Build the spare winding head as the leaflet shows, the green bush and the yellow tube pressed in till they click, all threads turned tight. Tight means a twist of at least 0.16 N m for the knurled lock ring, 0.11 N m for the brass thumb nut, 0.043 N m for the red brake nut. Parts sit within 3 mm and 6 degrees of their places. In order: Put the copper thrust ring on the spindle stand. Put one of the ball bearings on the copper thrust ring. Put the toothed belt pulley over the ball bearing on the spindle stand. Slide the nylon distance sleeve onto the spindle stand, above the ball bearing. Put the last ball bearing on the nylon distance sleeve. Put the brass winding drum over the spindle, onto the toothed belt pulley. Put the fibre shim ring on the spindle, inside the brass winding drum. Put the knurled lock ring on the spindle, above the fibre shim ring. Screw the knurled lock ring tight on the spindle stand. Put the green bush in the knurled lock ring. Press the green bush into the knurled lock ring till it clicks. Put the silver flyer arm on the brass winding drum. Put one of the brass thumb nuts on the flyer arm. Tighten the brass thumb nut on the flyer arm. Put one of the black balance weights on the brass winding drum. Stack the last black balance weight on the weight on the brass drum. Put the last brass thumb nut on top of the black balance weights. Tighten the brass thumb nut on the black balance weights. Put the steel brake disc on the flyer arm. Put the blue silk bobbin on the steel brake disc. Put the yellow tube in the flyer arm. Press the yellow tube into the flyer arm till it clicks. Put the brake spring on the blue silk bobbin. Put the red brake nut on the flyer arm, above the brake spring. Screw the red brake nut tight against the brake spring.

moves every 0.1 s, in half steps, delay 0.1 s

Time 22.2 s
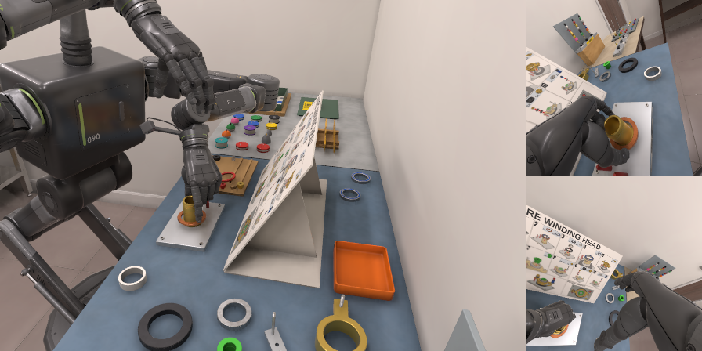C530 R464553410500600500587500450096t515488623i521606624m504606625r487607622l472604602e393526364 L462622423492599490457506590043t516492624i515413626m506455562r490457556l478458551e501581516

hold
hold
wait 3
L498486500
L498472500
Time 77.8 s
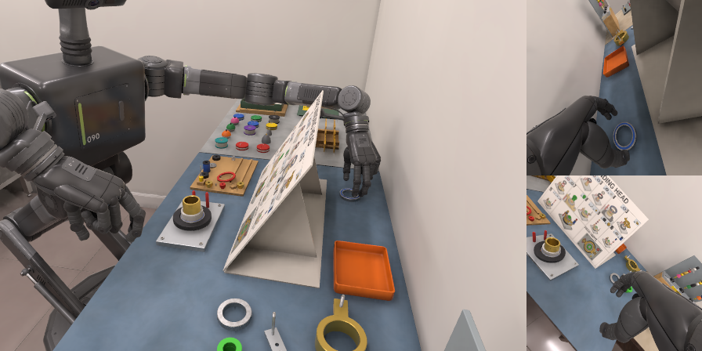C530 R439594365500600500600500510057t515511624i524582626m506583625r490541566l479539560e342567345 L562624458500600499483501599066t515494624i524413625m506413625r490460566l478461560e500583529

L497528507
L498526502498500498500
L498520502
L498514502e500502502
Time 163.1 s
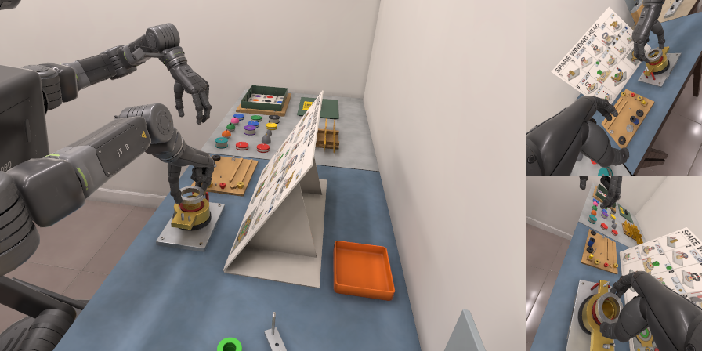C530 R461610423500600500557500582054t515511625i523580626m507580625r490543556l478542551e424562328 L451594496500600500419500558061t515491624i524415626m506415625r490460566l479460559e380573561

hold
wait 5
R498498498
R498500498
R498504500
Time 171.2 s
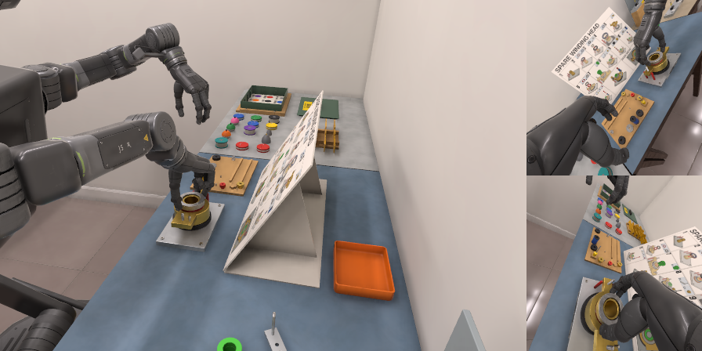C530 R461614423500600499559501581057t515509625i524580626m506581626r490540566l478539559e423554329 L451594496500600500418500558061t515491624i524415626m506415625r490460566l479460559e380573561

R499498496502588500500t501512499i499494499m500494499
R499498496500594500500t500510499i499493499m500494499r500500497
R498498498500602500500r500500497l501501498e529474578
R498498498500604500500r500500497l501501498
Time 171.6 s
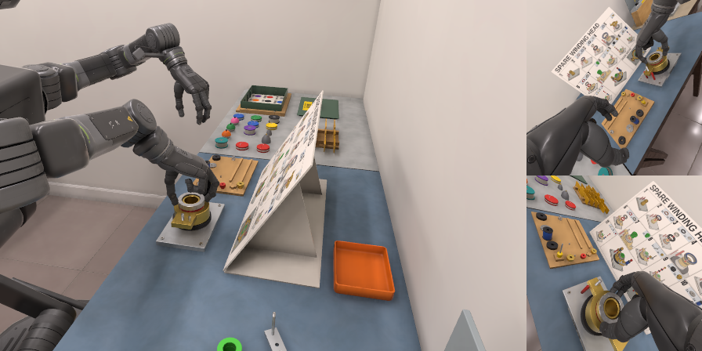C530 R461615423499600500595501530054t516511624i524580625m506581625r490540562l479539556e426549337 L451594496500600500418500558061t515491624i524415626m506415625r490460566l479460559e380573561

R497498496500606500500r500500497l500500498e526482597
R497498496500606500500r500500497l500500498
R495498497500606500500e518496598
R495498497500604502500r500501498l500501498
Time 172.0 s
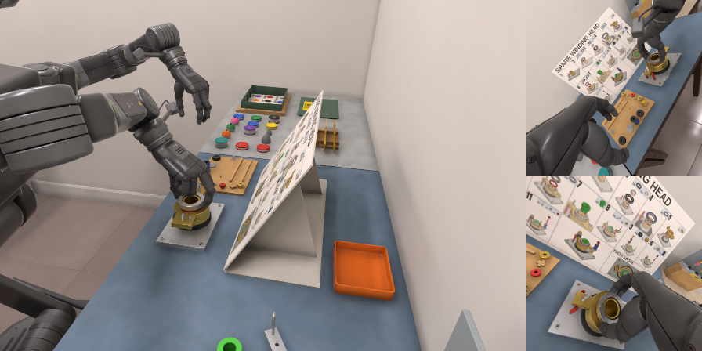C530 R462615423500600500590500457054t516511624i524580625m506581625r490540559l479540553e431546355 L451594496500600500419500558061t515491624i524415626m506415625r490460566l479460559e380573561

R495498497498604502500e509508584
R494498499498604502500e500490586
R494498499500600500500r499501499l500501499e492480577 Le498494500
R494498499502586500500
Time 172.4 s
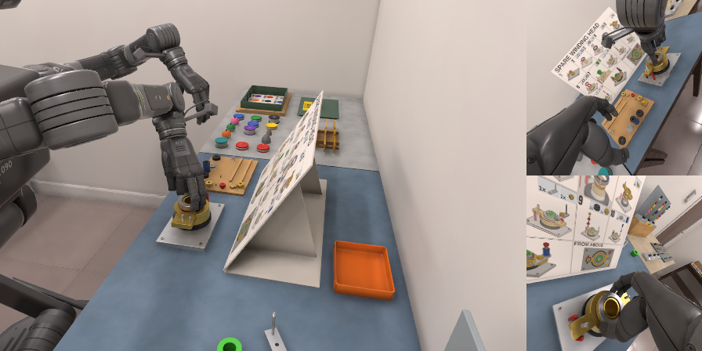C530 R462615423500600500538500408054t516511624i524580625m506581625r491541557l479541552e433546372 L451594496500600500419500558061t515491624i524415626m506415625r490460566l479460559e380573561

R494498501502564502500t499506500i499495500m500496499e509532525
R494498501500534502500t499501500i500499500m500499500r501500500l500499500
R494498501500514502500t500499500i500501500m500501500r501499501l500499501
R494498501t500499500i500501500m500501500
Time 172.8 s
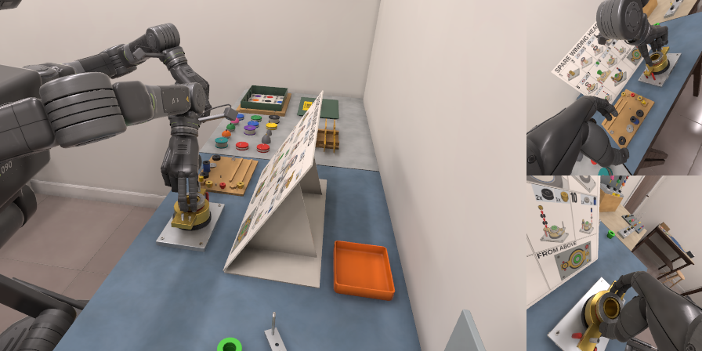C530 R462615423500600499501499400056t516511624i525581626m506582625r490541557l478541551e434548378 L451594496500600500419500558061t515491624i524415626m506415625r490460566l479460559e380573561

Rt500498500i500502500m500502500
Rt500497500i499502500m500503500
Rt499495500i499505500m500505500r500500502l501500502
Rt499497500i499505500r499500504l500500502
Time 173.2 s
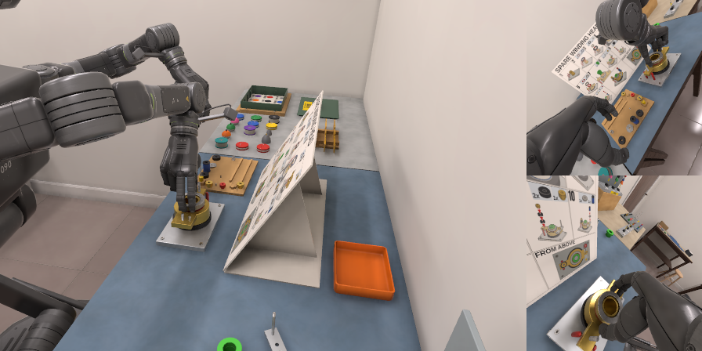C530 R461615423500600500500500400061t516508624i524584626m506585625r491540558l478541552e434548379 L451594496500600500418500558061t515491624i524415626m506415625r490460566l479460559e379573561

Ri500503500r499499504l501499505
Rr500498503l500500503
R498498498502482500500r500500502l500500503e494480499
R498498498502458500500r500500502l500500502e488466492 Le500504500
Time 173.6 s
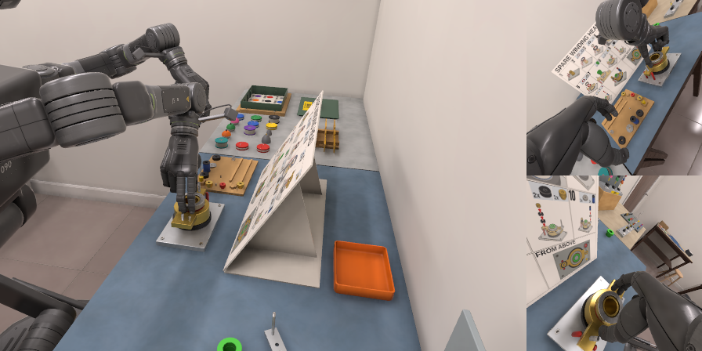C530 R461615423500600500501500400067t516506624i524588626m506588625r490539562l478540557e434549379 L451594496500600500418500558061t515491624i524415626m506415625r490460566l479460559e380573561

R500496498500430500500
R499498496500410500500r500500502
R499496496500400500500l500500501
R498496498502396500500r500501501
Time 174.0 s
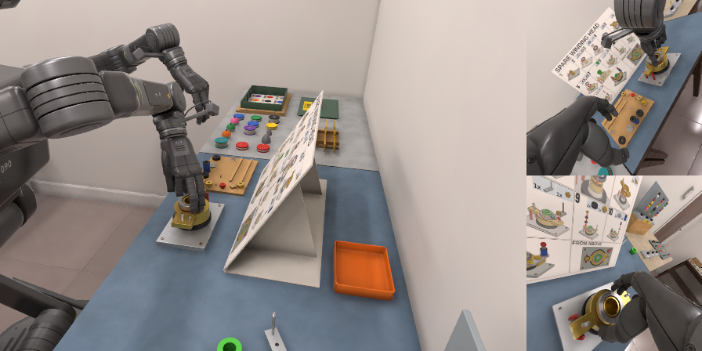C530 R461615423499600500551500414067t515506624i524588626m506588625r490539565l478540558e432543374 L451594496500600500419500558061t515491624i524415626m506415625r490460566l479460559e380573561

R498496498502396500500r500501501l500499501
R498498498500396500500
R498498498500396498500e484502412
R498498498500394500500
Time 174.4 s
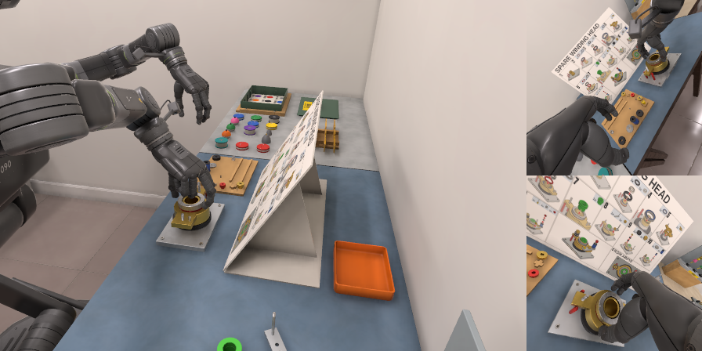C530 R461615423499600500596501472067t515506624i524588626m506588625r490540566l478539560e430541357 L451594496500600500419500558061t515491624i524415626m506415625r490460566l479460559e380573561

R497498496500396500500e476516403
R499498496502396500500l501500500
R500498498502404500500
R502498498502412500500
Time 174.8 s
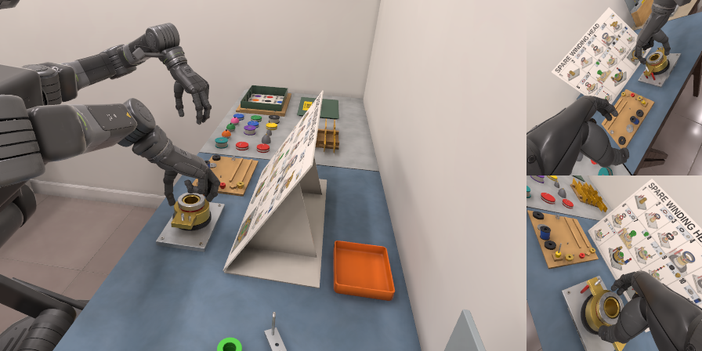C530 R461615423500600499590501544067t515506624i524588626m506588625r490540566l479539560e425544339 L451594496500600500419500558061t515491624i524415626m506415625r490460566l479460559e380573561

R502498498502418500500e489522463
R500498498500422500500
R500496498500424500500e507556482
R500500498500428500500e516584489
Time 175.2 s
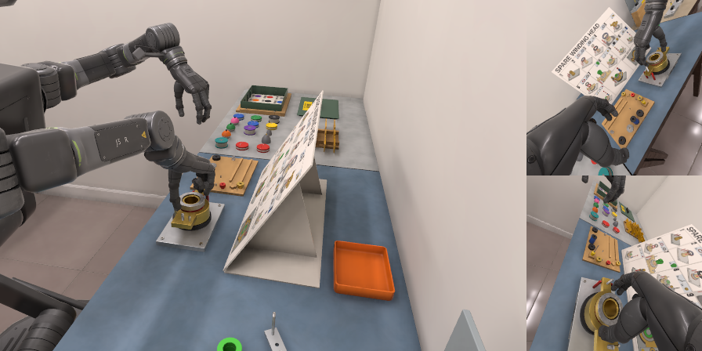C530 R461614423500600499551501586067t515506624i524588626m506588625r490540566l479539560e422549330 L451594496500600500418500558061t515491624i524415626m506415625r490460566l479460559e379572561

R499500496500432500500t500505500i499498500m500498500r500500499l500500499
R498496498502444500500t500510500i499496500m500495499r500500497l500500498
R496498499502466500500t500513500i499494500m500493499l500500497
Rt499498500i501500500m500501500r500500501l500500501
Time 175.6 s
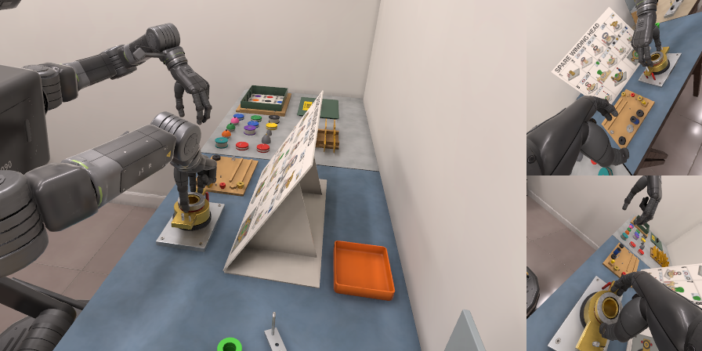C530 R462614423500600500511500599059t516510625i523585626m506584625r490540564l479539558e425563330 L451594496500600500419500558061t515491624i524415626m506415625r490460566l479460559e380573561

Rt499496500i501502500
Rm501504501
Rt499500500i500499500m501500501
Rt500504500i500496500m500496500
R498498502498502500500i500496500m500495500
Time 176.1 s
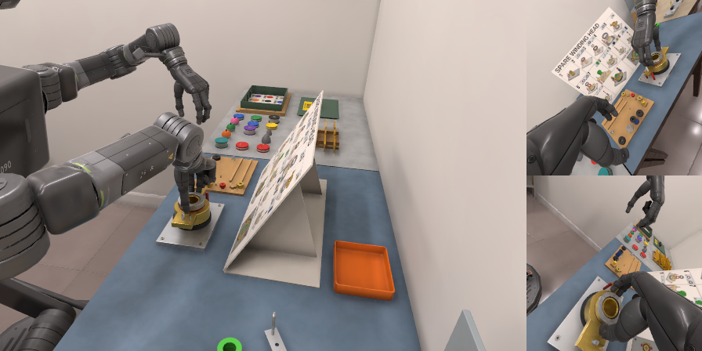C530 R462614423500600500508500600062t515508625i524585626m506583625r490540566l479539559e426564330 L451594496500600500419500558061t515491624i524415626m506415625r490460566l479460559e380573561

Rt500504500i500496500m500495500
R498498500500504498500t500499500i500495500m500501500
R498498498500520498500i500495500m500501500
R498498498500544500500i500495500
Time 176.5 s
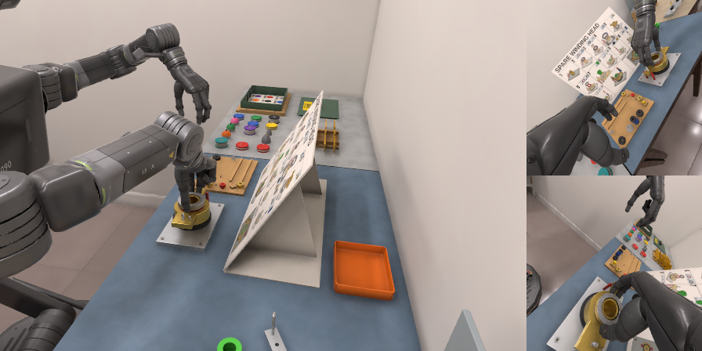C530 R462615423500600500510500600057t515508625i524580626m506579626r490540566l479539559e426564330 L451594496500600500418500558061t515491624i524415626m506415625r490460566l479460559e380573561

R500498498500564500500t501503500i500499500m500498500
R499498496500574500500t501507500i499497499m500495499r500500499l500500499
R497498496500576500500t501512499i499495499m500494498r500500497l501500497
R498498498500580500500t501512499i499493499m500493498
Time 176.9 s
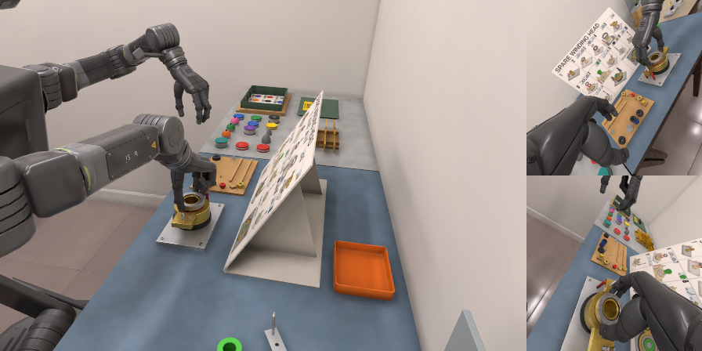C530 R462615423500600499547501588055t515509625i524578626m506579626r490540565l479539559e424556329 L451594496500600500418500558061t515491624i524415626m506415625r490460566l479460559e380573562

R498498498500582500500t501510499r500500497l501501497
R498498498500590500500r500500497
R498498498500598500500r500500497l500500498
R496498499500604500500r500500497l500500498
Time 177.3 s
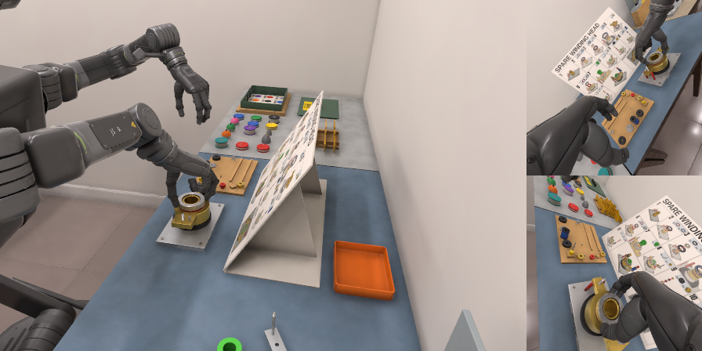C530 R462615423499600500588501547054t514510624i524578625m506579625r490540561l479540556e425550335 L451594496500600500418500558061t515491624i524415626m506415625r490460566l479460559e380573561

R496498499500604500500e527480593
R496498499500606500500r500501497l500501498
R496498499498606500500
R494498501498604502500e517502592
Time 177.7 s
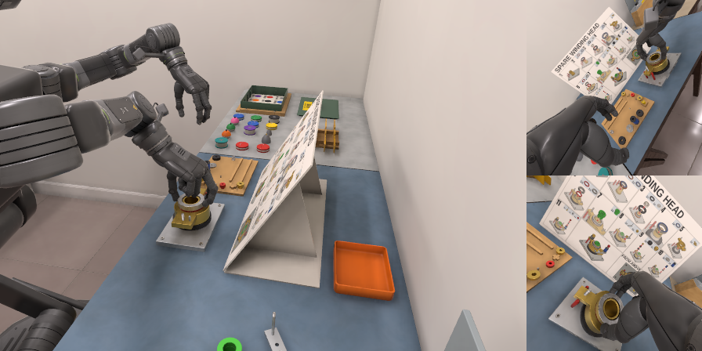C530 R462615423500600501597500476054t514510624i524578625m506579625r491540558l479540553e431547351 L451594496500600500419500558061t515491624i524415626m506415625r490460566l479460559e380573561

R494498501498604502500r499501499l500501499
R494498501498604502500e502490587
R494498501500606502500e492474587 Le500500500
R494496503500596500500t503509500r500501499e491484571
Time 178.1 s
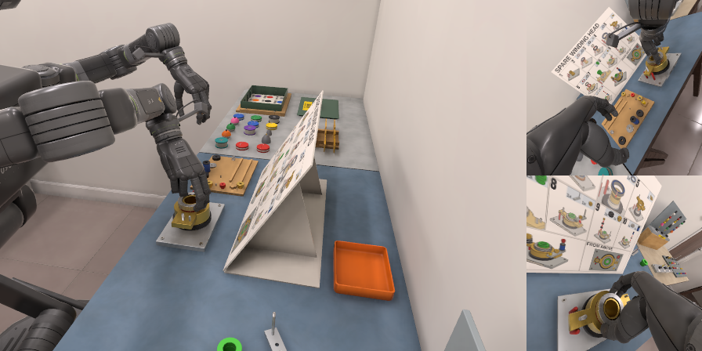C530 R462615423500600500556500417054t514510624i524578625m506580625r490542557l478541552e433547369 L451594496500600500419500558061t515491624i524415626m506415625r490460566l479460559e380573561

R494498503500578502500m500493499l500500499
R494498503500552502500t501504500i499496500m500496500e508530521
R494498503502526502500t500499500i500499500m500499500r500499500l500500501
Rt500498500i500501500m500500499r500499501l500500501
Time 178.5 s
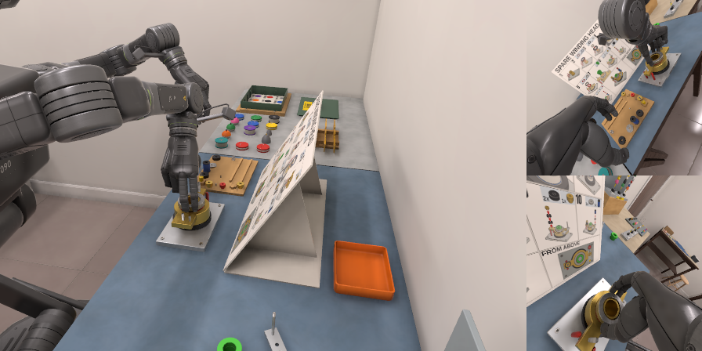C530 R462615422501600500504500400054t514511624i524579626m506581625r490542556l478542551e433547379 L451594496500600500419500558061t515491624i524415626m506415625r490460566l479460559e380573561

Rt500498500m500501500
Rt500497500i500501500m500501500
Rt500496500i500502500m500502500
R496498501500500502500t500496500i499507500m500505500r500500503l500500501
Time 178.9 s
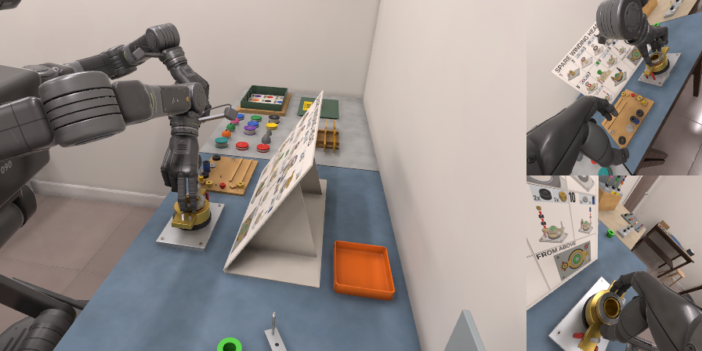C530 R462615423501600500500500400059t514509624i525582626m506583626r490541557l478542552e433548379 L451594496500600500418500558061t515491624i524415626m506415625r490460566l479460559e380573561

Rt501498500i499507500m500505500r500499504l501498505
Rm500503500l501499504
R497498496500494500500i499500500r500499505
R497498496500474500500i500499500m500499500r500500504l500500502e493478497
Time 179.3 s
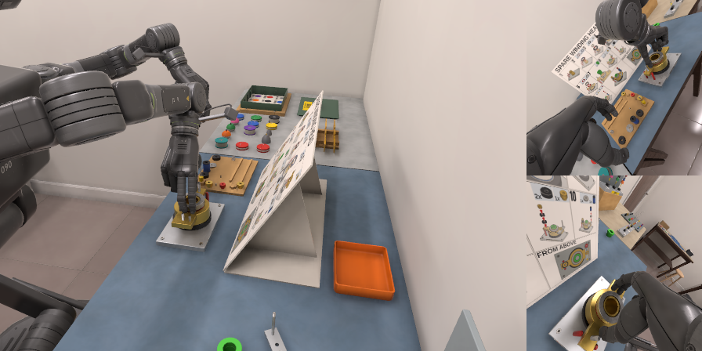C530 R462615423500600500500500400069t514505624i524589626m506589626r490540561l478540556e433548379 L451594496500600500418500558061t515491624i524415626m506415625r490460566l479460559e380573561

R498498498500448500500r500501503e488464490
R500496498500422500500i500499500r500500502l500500502
R497498496500406500500
R499498496500398500500l500500501
